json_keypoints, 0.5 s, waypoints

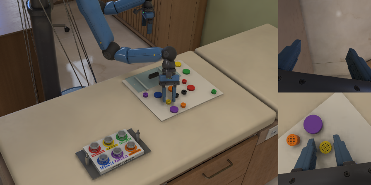R 406 -636 815, -11 -49 -87, -97 22 0, 37. L 529 67 816, 0 0 -100, 0 100 0, 94. Base. Camera -171 -1821 1925, 26 73 -63, 95 -30 4
{"right": {"points": [419.2, -577.8, 919.2, 434.1, -642.6, 815.3, 378.5, -629.8, 815.1]}, "left": {"points": [529.5, 67.3, 935.7, 529.4, 124.3, 815.7, 529.4, 10.3, 815.6]}, "base": [0.0, 0.0, 0.000]}

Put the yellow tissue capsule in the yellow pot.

{"right": {"points": [418.8, -577.6, 919.1, 426.8, -640.8, 815.2, 384.9, -631.2, 815.0]}, "left": {"points": [529.4, 67.2, 935.7, 529.4, 124.2, 815.7, 529.4, 10.2, 815.7]}, "base": [-0.1, 0.2, 0.000]}
